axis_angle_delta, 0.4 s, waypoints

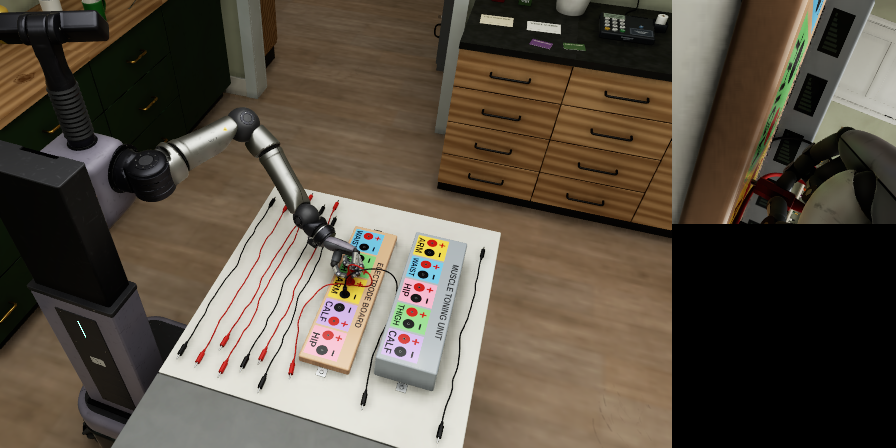R 140 -642 44, -77 -40 -50, 38 -92 14, 1, tips 13 30 90, 15 48 92, 5 38 52, -9 36 47. Base. Camera -790 -945 1185, 68 25 -69, 35 -94 1

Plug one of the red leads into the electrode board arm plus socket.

position: 0.0 -0.1 -1.0; rotation: 0.98 -0.10 -0.20 0.5; gripper: 0.0; thumb: 0.5 2.2 -1.6; index: 0.6 -2.3 -1.9; middle: 0.0 0.0 0.0; ring: 0.0 0.0 0.0
base: 0.0 0.0 0.0
